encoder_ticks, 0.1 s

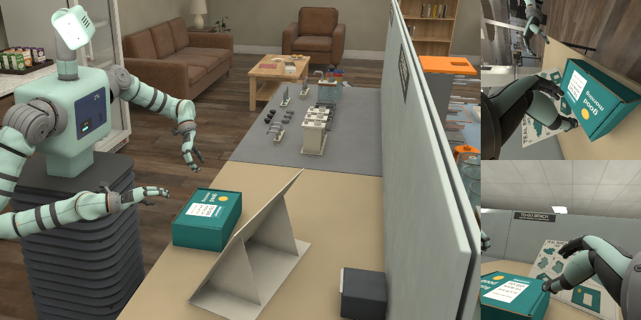R joints -14 38 -12 132 22 -13 53, 395 -182 195, 55 68 -48, 76 -16 63, 61, tips 12 3 105, 18 76 106, 3 77 105. L joints 43 44 -39 127 73 -83 -5, 434 73 197, 53 5 -85, -2 100 5, 51, tips 12 -8 104, 18 -71 106, 4 -71 105. Torso joints 282. Base. Camera 947 -1302 878, -23 88 -41, 97 25 -1
1891,2475,1913,3552,2300,1903,2649,61,12,3,105,18,76,106,3,77,105,2534,2546,1602,3489,2882,1106,1993,51,12,-8,104,18,-71,106,4,-71,105,282,0,0,2048

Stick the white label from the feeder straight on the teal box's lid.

1891,2475,1913,3552,2300,1903,2649,61,12,3,105,17,76,106,3,76,105,2537,2567,1614,3498,2907,1105,1993,55,13,-6,104,18,-73,106,4,-73,105,282,0,0,2048
